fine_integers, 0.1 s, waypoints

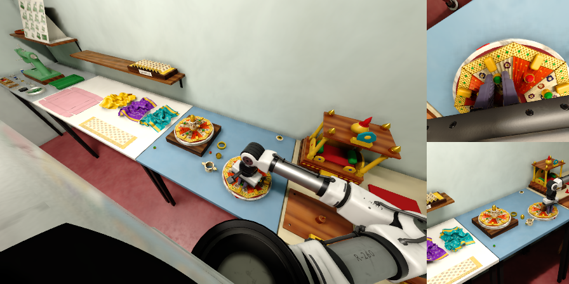R 556 56 842, -1 0 -100, 24 97 0, 15. Base. Camera 240 37 1450, 59 31 -74, 47 -88 0
55644,5552,84228,-3793,-31106,-27,1472,0,0,0

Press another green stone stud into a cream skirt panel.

55655,5562,84239,-3784,-31099,-32,2872,4,-27,-1
